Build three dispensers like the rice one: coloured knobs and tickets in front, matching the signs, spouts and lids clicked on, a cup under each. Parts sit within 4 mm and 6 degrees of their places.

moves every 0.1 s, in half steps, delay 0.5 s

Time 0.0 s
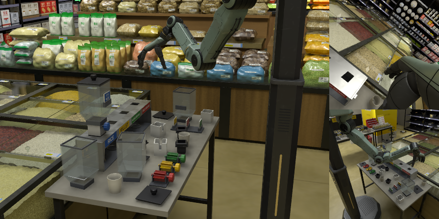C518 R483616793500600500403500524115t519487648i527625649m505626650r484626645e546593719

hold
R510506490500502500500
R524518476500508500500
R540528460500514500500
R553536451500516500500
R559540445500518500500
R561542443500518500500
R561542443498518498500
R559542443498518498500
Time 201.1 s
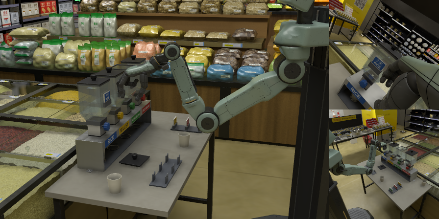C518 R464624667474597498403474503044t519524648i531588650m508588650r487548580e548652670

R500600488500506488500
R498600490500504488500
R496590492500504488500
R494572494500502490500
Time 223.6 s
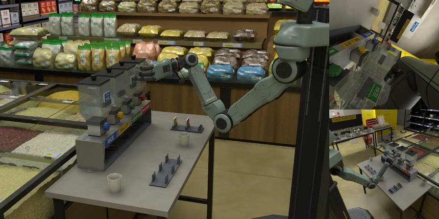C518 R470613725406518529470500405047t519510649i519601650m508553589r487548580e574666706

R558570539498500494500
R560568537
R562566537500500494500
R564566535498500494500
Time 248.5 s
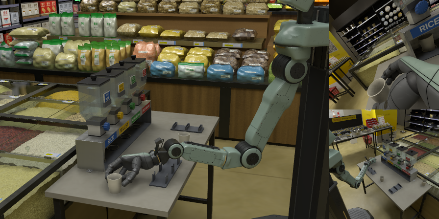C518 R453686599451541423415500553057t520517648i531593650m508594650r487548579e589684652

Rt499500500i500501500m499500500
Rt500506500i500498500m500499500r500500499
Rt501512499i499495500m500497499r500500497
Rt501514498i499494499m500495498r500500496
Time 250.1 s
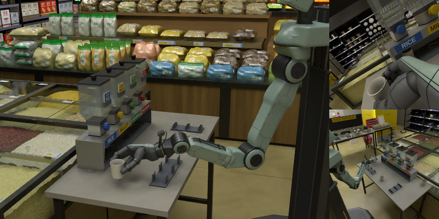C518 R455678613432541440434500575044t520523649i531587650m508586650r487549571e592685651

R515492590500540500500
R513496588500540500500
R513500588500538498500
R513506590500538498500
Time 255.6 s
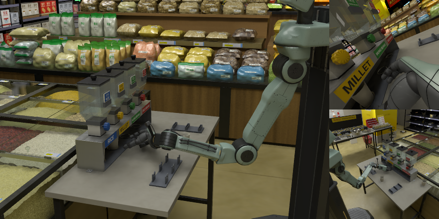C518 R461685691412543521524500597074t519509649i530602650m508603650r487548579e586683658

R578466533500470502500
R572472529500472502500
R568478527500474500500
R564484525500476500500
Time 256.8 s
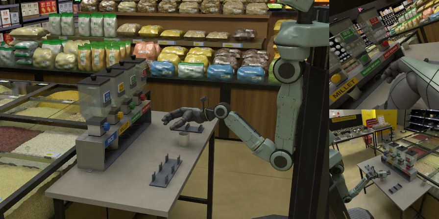C518 R507668706416542466463500593074t519509649i530602650m508603650r487548579e631693663

R560520523500474500500
R556522523498476500500
R538516514498484500500
hold
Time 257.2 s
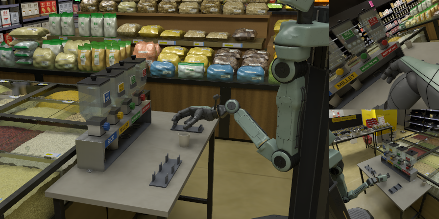C518 R521669711423542452447500585074t519509649i530602650m508603650r487548579e634693660

R502502500500498498500
hold
R498500500m500499500
R486516488t500503500i500497500m500496500
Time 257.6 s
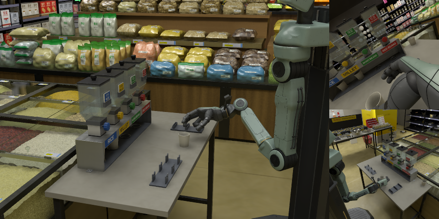C518 R534673715432541439433500575074t519509649i530602650m508603650r487548579e631693661

R470538472t500504500i500496500m500495500
R462550464i500496500m500495500
R462548464t500504500i500496500m500494500
R470540472500500500500t500504500i500495500m500494500
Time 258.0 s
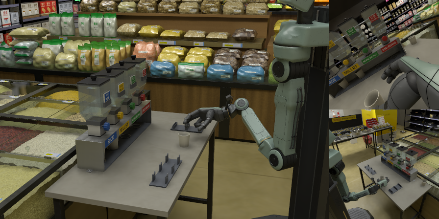C518 R535674715433541438432500573074t519509649i530602650m508603650r487548579e631693662

R478528480i500495500m500494500
R486516488t500504500i500495500m500494500
Rt500504500i500494500m500494500
Rt500504500i500494500m500494500
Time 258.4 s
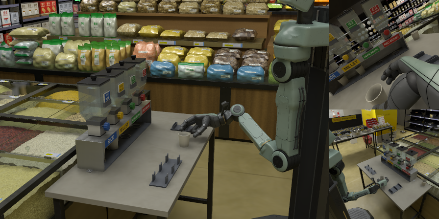C518 R528682709433541438432500573066t519513649i530598650m508597650r487548579e633693658

Rt500505500i500494500m500494500
Rt500505500i500494500m500494500
Rt500501499i500498499m500498499
Rt500506499i500497499m500497498r500500499
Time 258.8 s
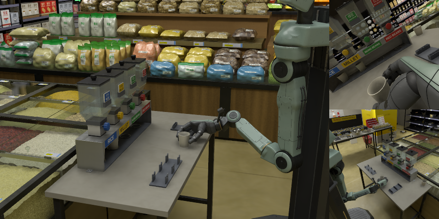C518 R524687705433541438432500573054t519517649i530592650m508589650r487548579e636693656

Rt501512498i500496499m500495498r500500497
Rt501515498i500494499m500494498r500500496
Rr500500496
R500482500500502500500t501514498i499493499m500492498r500500497
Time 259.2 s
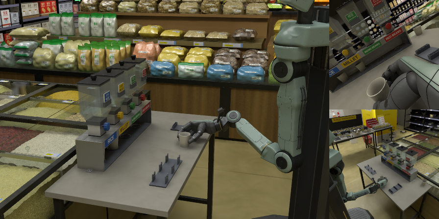C518 R524687705433541438432500573047t519519649i530586651m508584651r487548579e636693656

R498458500500506500500r500500497
R478458508500516500500r500501497
R454474515500528500500
R436488521500534500500r500501497
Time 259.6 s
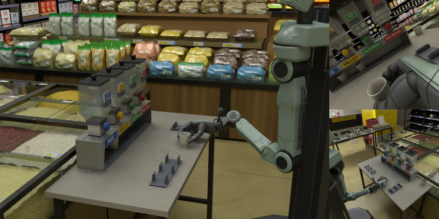C518 R524687705433541438432500573045t519521648i531585650m508584650r487548576e636693656

R428494525500534500500
R428496525502532500500r500501497
R430494523502532500500
R434494523500532500500
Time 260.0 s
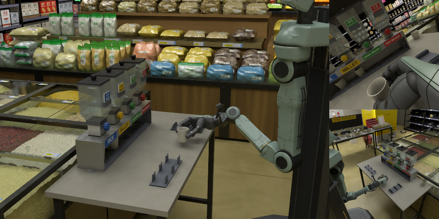C518 R521680707428541444439501579045t519521648i531585650m508584650r487549572e635693657

R434494523500532502500r500502499
R432500523502532500500
R430508521502532500500
R430514521500532500500
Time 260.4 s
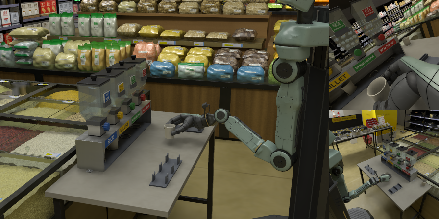C518 R505679713417542463460500591045t519521648i531585650m508584650r487550569e632693662

R436518521500530500500
R446522517500526500500
R468516510500516500500
R488506504
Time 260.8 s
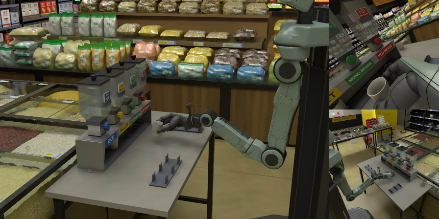C518 R490678719410541484482500598045t519521648i531585650m508583650r487552567e622693667

hold
hold
R470502512500500498500
R438504525500500496500
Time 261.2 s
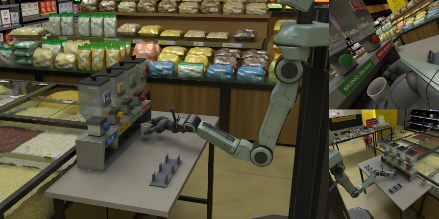C518 R477682724409541502502500600045t519521648i531585650m508583650r487552567e609691669

R420504531498500496500
R416504531498500496500
R430502525
R446502517500500498500
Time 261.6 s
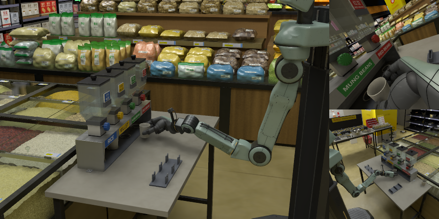C518 R476683724409541503503500600045t519521648i531585650m508583650r487552567e608690670

R462504512
R474500508
R484496504
R492496502
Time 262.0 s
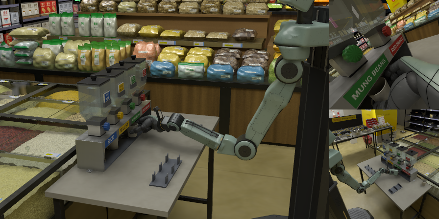C518 R458684731410543503503501600045t519521648i531585650m508583650r487552567e592685674

R496498500
R498502500
R498504500
R498504500
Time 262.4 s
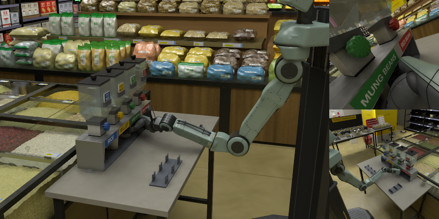C518 R451685733410543503504501600045t519521648i531585650m508583650r487552567e584681677

R500504498
hold
hold
R500502500
